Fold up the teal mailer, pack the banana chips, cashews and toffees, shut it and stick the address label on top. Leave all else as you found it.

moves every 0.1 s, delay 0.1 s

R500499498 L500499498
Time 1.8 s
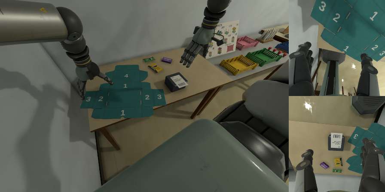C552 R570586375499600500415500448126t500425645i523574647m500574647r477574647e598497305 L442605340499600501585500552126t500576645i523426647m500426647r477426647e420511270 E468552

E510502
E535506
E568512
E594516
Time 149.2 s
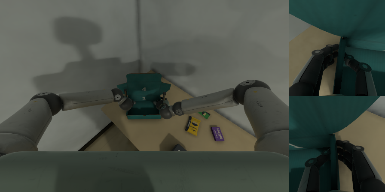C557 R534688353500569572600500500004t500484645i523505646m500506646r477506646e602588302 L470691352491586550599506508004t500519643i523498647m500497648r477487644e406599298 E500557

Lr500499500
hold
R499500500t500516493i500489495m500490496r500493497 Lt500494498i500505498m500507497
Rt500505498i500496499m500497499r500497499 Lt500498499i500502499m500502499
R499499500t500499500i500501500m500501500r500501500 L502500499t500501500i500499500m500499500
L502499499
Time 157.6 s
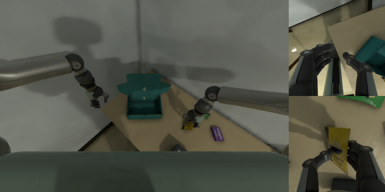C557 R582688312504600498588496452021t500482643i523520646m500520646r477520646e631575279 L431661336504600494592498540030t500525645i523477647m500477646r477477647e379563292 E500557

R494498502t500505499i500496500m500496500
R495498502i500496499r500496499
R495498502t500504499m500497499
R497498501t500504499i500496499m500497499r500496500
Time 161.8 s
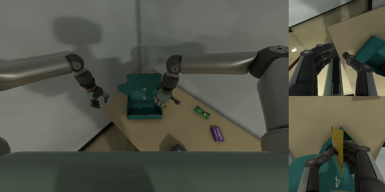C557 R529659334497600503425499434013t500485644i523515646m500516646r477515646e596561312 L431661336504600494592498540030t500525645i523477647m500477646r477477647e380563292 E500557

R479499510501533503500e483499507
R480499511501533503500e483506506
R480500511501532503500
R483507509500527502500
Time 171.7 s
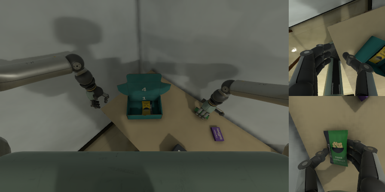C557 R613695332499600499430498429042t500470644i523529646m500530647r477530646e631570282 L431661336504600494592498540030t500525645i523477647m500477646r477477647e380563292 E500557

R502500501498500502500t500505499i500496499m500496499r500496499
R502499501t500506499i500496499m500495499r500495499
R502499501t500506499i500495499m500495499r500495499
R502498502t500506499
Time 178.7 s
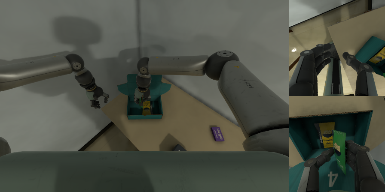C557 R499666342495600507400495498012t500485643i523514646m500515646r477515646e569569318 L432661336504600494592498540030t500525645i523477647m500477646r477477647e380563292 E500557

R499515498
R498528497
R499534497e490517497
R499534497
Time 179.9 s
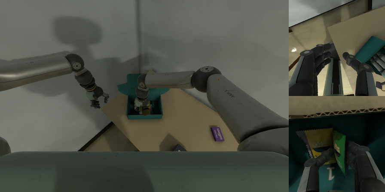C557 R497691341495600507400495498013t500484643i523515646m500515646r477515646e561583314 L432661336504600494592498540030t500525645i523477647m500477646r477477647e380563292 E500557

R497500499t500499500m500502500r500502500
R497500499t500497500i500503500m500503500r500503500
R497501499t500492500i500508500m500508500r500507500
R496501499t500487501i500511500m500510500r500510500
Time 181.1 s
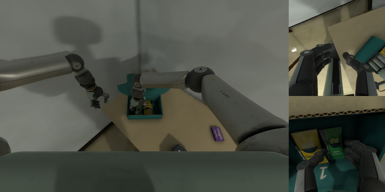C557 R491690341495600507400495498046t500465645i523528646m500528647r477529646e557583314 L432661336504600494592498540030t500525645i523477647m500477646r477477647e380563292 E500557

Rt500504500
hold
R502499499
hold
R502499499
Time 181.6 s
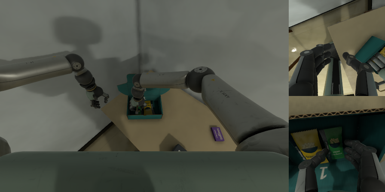C557 R491690341495600507400495498042t500469645i523528646m500528647r477529646e557583314 L432661336504600494592498540030t500525645i523477647m500477646r477477647e380563292 E500557

hold
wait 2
R502476498
R504454496e512474509
R507446494e515469509
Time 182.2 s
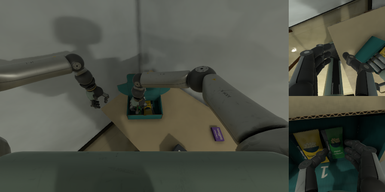C557 R492683341495600508400495498042t500469645i523528646m500528647r477529646e561578316 L432661336504600494592498540030t500525645i523477647m500477646r477477647e380563292 E500557

R511450492t500498500i500502500m500502500r500502500e518474506
R526465489499500499500t500495500i500506500m500506500r500505500e527479503
R541481485t500492500i500509500m500509500r500509500e536477501
R549492483498501499500t500489500i500511500m500511500r500511500e542482497
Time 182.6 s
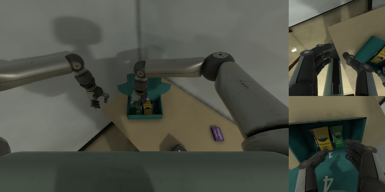C557 R500665337495600507400495498047t500467645i523531646m500532647r477532646e573567318 L432661336504600494592498540030t500525645i523477647m500477646r477477647e380563292 E500557

R552495482498501499500t500489500i500511500m500511500r500511500e543490493
R551497481498500499500
R550497482498500499500t500495500
R550497482498500498500
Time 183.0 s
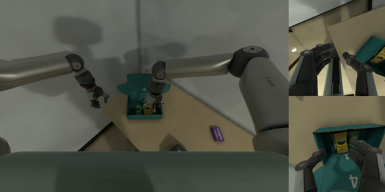C557 R521663329496600505400496499069t500456645i523543646m500543647r477543646e593563313 L431661336504600494592498540030t500525645i523477647m500477646r477477647e380563292 E500557

R550497482498500498500
R550497482
R550497482499501499500e540493475
R550498482498501499500e537492473
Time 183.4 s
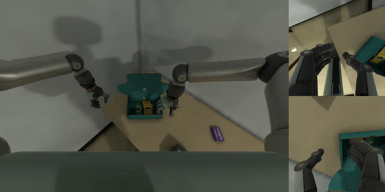C557 R540662322498600503400498499071t500455645i523544646m500544647r477544646e608562305 L431661336504600494592498540030t500525645i523477647m500477646r477477647e380563292 E500557

R550499482
R550500482499500499500
R549501481
R548502481
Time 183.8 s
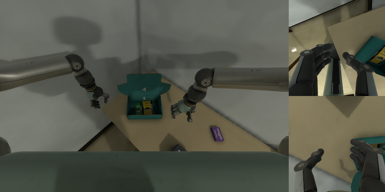C557 R562662315499600501400499500071t500455645i523544646m500544647r477544646e626560291 L431661336504600494592498540030t500525645i523477647m500477646r477477647e380563292 E500557

R549503481
R549503482
R549503482500501499500
R548503482
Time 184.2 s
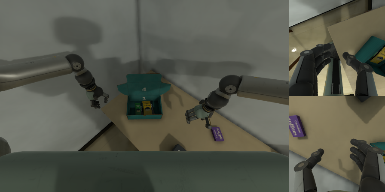C557 R584664307500600501400500500071t500455645i523544646m500544647r477544646e640559269 L431661336504600494592498540030t500525645i523477647m500477646r477477647e379563292 E500557

R549503482500501500500
R549503482
R548503482
R547506482
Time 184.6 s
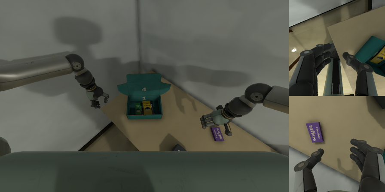C557 R606665299500600501400499501071t500455645i523544646m500544647r477544646e647558247 L431661336504600494592498540030t500525645i523477647m500477646r477477647e379563293 E500557

R545511483
R534524488
R519535493
R507525497
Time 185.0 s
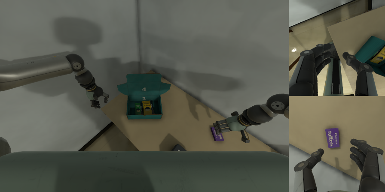C557 R625671292500600500400499501071t500455645i523544646m500544647r477544646e648558235 L431661336504600494592498540030t500525645i523477647m500477646r477477647e379564293 E500557

R501508498
hold
hold
R499499499
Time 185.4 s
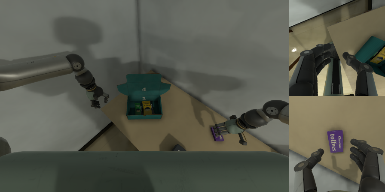C557 R627678291500600500400500501071t500455645i523544646m500544647r477544646e648558236 L431661336504600494592498540030t500525645i523477647m500477646r477477647e379563293 E500557

hold
R500510500
R501527499
R502537499
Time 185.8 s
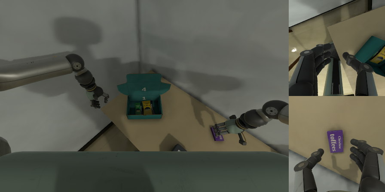C557 R627682291500600501400500501071t500455645i523544646m500544647r477544646e647560240 L431661336504600494592498540030t500525645i523477647m500477646r477477647e380564293 E500557

R501534500
R500523499
R499509499
hold
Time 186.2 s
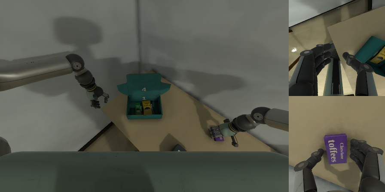C557 R627694291500600500400500501071t500455645i523544646m500544647r477544646e646563246 L431661336504600494592498540030t500525645i523477647m500477646r477477647e379563292 E500557

hold
R500499499t500503500i500496500m500496500r500496500
Rt500505500i500495500m500495500r500495500
Ri500495500m500495500r500495500
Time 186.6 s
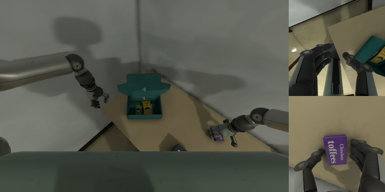C557 R628695291500600501400500501069t500456645i523542646m500542647r477542646e646564247 L431661336504600494592498540030t500525645i523477647m500477646r477477647e379563293 E500557

Rt500505500i500495500m500495500r500495500
Rt500505500i500495500m500495500r500495500
Rt500505500i500495500m500495500r500495500
Rt500505500i500495500m500495500r500495500
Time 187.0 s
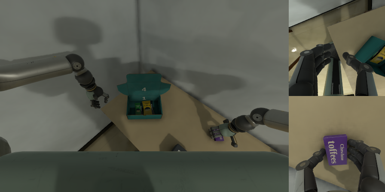C557 R628695291500600501400500501058t500461645i523536646m500536647r477536646e646563247 L431661336504600494592498540030t500525645i523477647m500477646r477477647e379563293 E500557

Rt500505500i500495500m500495500r500495500
Rt500501500i500495500m500495500r500495500
Rt500502499i500500501m500499500r500500501
Rt500506499i500499500m500499500r500499500
Rt500510498i500498499m500498499r500498499
Rt500510498i500496499m500496499r500496499
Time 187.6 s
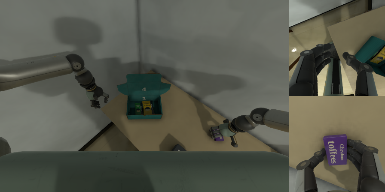C557 R628694291500600501400500501052t500464645i523533647m500533647r477533647e646563247 L431661336504600494592498540030t500525645i523477647m500477646r477477647e379563293 E500557

Rt500510498i500495499m500495499r500495499
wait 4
R498498499
hold
hold
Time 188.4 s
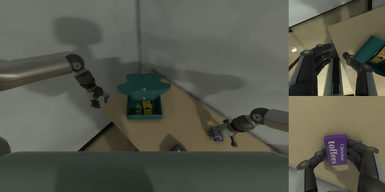C557 R627694291500600501400500501051t500465645i523533646m500533646r477533646e646563247 L431661336504600494592498540030t500525645i523477647m500477646r477477647e379563293 E500557

R499499499
hold
R499498499
R499494499
R500489499
R500481499
R499472499
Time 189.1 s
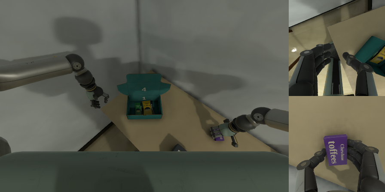C557 R627692291500600501400500501051t500465645i523533646m500533646r477533646e646563245 L431661336504600494592498540030t500525645i523477647m500477646r477477647e379563293 E500557

R496460500
R490453503
R476460508
R461473514
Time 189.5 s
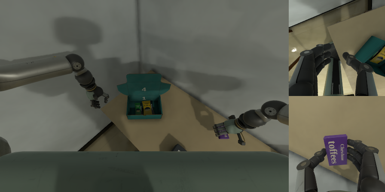C557 R624674293500600501400500501051t500465645i523533646m500533646r477533646e648558237 L431661336504600494592498540030t500525645i523477647m500477646r477477647e379564293 E500557

R453486518
R450493520e493505547
R449496519
R450495519500499500500
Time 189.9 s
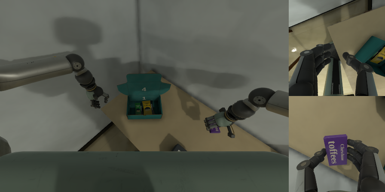C557 R606669299500600501400500501051t500465645i523533646m500533646r477533646e646559249 L431661336504600494592498540030t500525645i523477647m500477646r477477647e380563293 E500557

R449496517
R450496518
R449496519
R450497519e469503550
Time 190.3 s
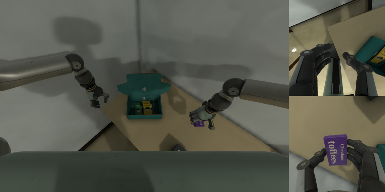C557 R584667308500600501400500500051t500465645i523533646m500533646r477533646e639562271 L431661336504600494592498540030t500525645i523477647m500477646r477477647e379563293 E500557

R450497519501499501500e465502547
R451497520
R451497520501500501500
R451498520502500501500
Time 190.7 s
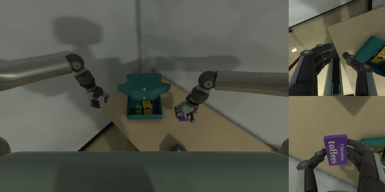C557 R560666319499600501400499500051t500465645i523533646m500533646r477533646e620564295 L431661336504600494592498540030t500525645i523477647m500477646r477477647e380563292 E500557

R451498520502499502500
R451498521502499502500
R451499521e456501527
R451499521502500501500
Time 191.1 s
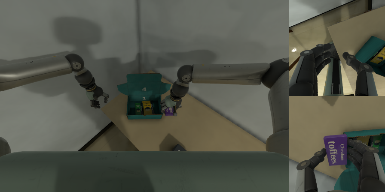C557 R538666328497600503400497499051t500465645i523533646m500533646r477533646e602566308 L431661336504600494592498540030t500525645i523477647m500477646r477477647e380563292 E500557

R452498522503500502500
R452500520
R457506518502499502500
R465512515
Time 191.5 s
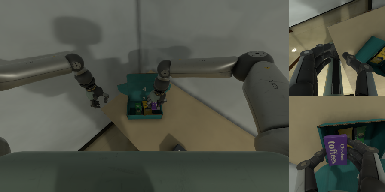C557 R519666337496600506400496499051t500465645i523533646m500533646r477533646e588567314 L431661336504600494592498540030t500525645i523477647m500477646r477477647e380563292 E500557

R480509509
hold
hold
hold
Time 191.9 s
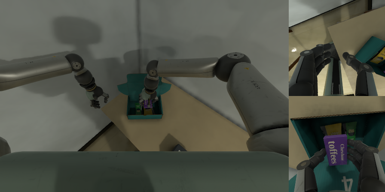C557 R509670341495600507400495498051t500465645i523533646m500533646r477533646e579570316 L432661336504600494592498540030t500525645i523477647m500477646r477477647e380563292 E500557

hold
hold
R501499500
R502499500
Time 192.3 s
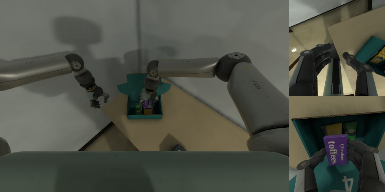C557 R509669342495600507400495498051t500465645i523533646m500533646r477533646e578570316 L432661336504600494592498540030t500525645i523477647m500477646r477477647e380563292 E500557

hold
hold
hold
R501510499t500508499i500494499r500494499
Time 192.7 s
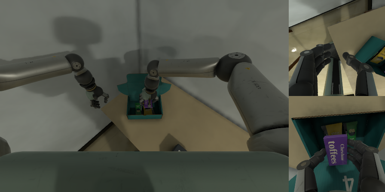C557 R510669342494600507400495498051t500465645i523533646m500533646r477533646e579570316 L431661336504600494592498540030t500525645i523477647m500477646r477477647e380563292 E500557

R501521499
R502525498e495512498
R502524499e494511498
R502524499e493513498
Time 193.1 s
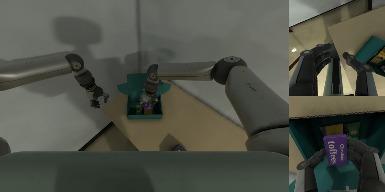C557 R510677342495600507400495498051t500465645i523533646m500533646r477533646e577574316 L431661336504600494592498540030t500525645i523477647m500477646r477477647e380563292 E500557

R502523498
R501513499
hold
hold
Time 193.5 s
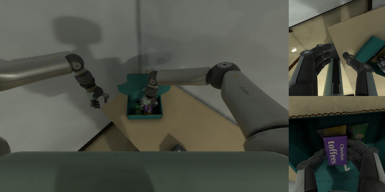C557 R510686342495600507400495498051t500465645i523533646m500533646r477533646e576579315 L431661336504600494592498540030t500525645i523477647m500477646r477477647e380563292 E500557

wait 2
R501499499
R501501499
R501504499
R500505499
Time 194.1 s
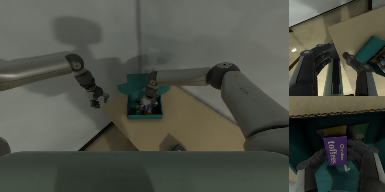C557 R510687342495600507400495498051t500465645i523533646m500533646r477533646e575579314 L431661336504600494592498540030t500525645i523477647m500477646r477477647e380563292 E500557

R500504499
R501504499
R502505499
R501505499
